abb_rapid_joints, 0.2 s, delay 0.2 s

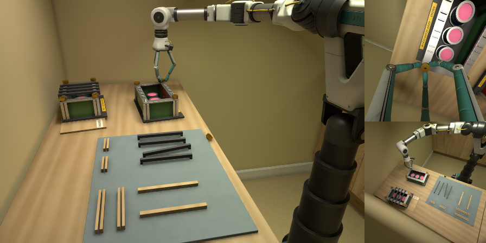R joints 27 85 -28 61 -94 87 164, 404 -722 107, 0 0 -100, 98 -19 0, 23, tips 0 -17 200, 16 8 199, -16 9 199. Torso joints 424. Base. Camera 683 558 521, -26 -86 -44, -96 28 1
MoveAbsJ [27.5,85.1,-27.8,60.9,-93.8,86.8,164.1], vmax, fine, tool0;
g_MoveTo 22.9;
Set_thumb [0.0,-17.3,199.7];
Set_index [16.3,8.1,199.3];
Set_middle [-15.6,9.2,199.3];
Set_torso [423.8];
Set_base [0.0,0.0,0.0];

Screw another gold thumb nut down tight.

MoveAbsJ [27.3,85.3,-27.8,61.0,-93.6,86.5,165.7], vmax, fine, tool0;
g_MoveTo 30.4;
Set_thumb [0.0,-22.6,198.8];
Set_index [20.0,11.4,199.2];
Set_middle [-19.9,11.2,199.2];
